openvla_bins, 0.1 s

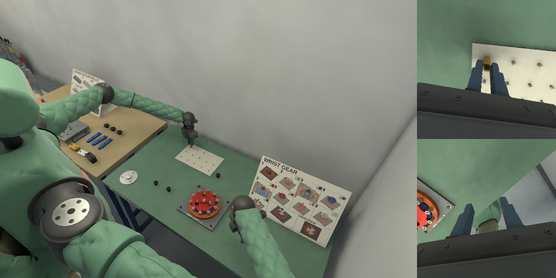R 130 400 1010, 2 74 67, 41 60 -68, 48. L -121 29 1636, 3 74 67, 75 43 -51, 15. Base. Camera 1159, -3 -74 -67

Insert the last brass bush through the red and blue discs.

128 128 128 128 128 128 110 128 123 124 128 128 128 0 128 128 128
